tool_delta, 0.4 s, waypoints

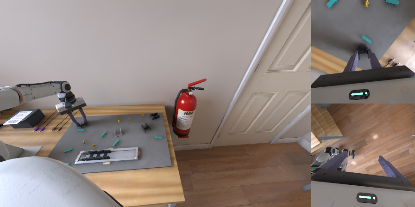R 463 266 -53, 0 100 0, 85 0 -52, 128. L -478 529 493, 0 100 0, -73 0 -68, 39. Base. Head 31 37. Camera 560, 0 60 80, 100 0 0

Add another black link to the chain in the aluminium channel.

L501500487500500500490 B500500500
